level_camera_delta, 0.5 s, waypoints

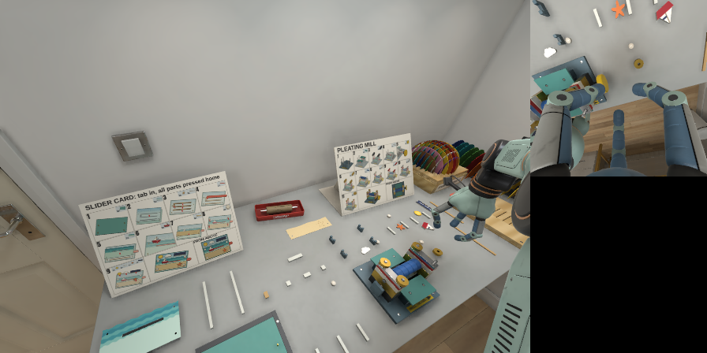R 570 498 397, 0 100 0, 90 0 -43, 46, tips 0 -31 146, 27 15 147, -27 16 146. Base. Camera 668, 0 60 80, 100 0 0

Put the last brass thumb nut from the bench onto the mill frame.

R557571518501436499501t500500500i500500500m500500500 B500500500
